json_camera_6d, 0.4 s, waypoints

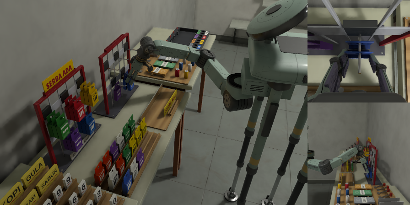R -127 -139 1616, -38 65 66, 34 -56 76, 51. Base. Camera 1729, 0 -81 -59
{"arm": {"position": [-0.127, -0.139, 1.616], "rotation": [-0.857, -0.515, 0.009, 0.343, -0.558, 0.755], "gripper": 0.051}, "base": [0.000, 0.000, 0.000]}

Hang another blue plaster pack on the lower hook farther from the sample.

{"arm": {"position": [-0.126, -0.138, 1.618], "rotation": [-0.815, -0.577, -0.054, 0.344, -0.556, 0.756], "gripper": 0.049}, "base": [0.000, 0.000, 0.000]}
